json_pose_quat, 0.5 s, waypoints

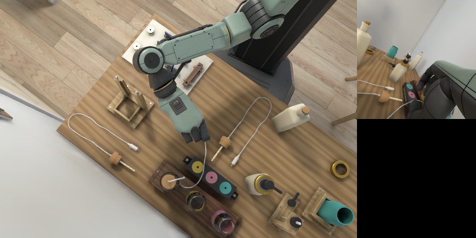R 518 -83 136, 15 39 -91, 49 77 41, 14, tips 22 32 128, 23 79 131, 8 52 90, -13 48 80. Camera 669 -71 1032, -17 -9 -98, -46 89 0
{"arm": {"position": [0.518, -0.083, 0.136], "rotation": [0.019, 0.263, 0.941, 0.214], "gripper": 0.014, "thumb": [0.022, 0.032, 0.128], "index": [0.023, 0.079, 0.131], "middle": [0.008, 0.052, 0.090], "ring": [-0.013, 0.048, 0.080]}}

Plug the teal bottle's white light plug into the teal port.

{"arm": {"position": [0.499, -0.090, 0.083], "rotation": [0.109, 0.083, 0.983, 0.123], "gripper": 0.012, "thumb": [0.023, 0.034, 0.129], "index": [0.023, 0.078, 0.130], "middle": [0.008, 0.053, 0.090]}}
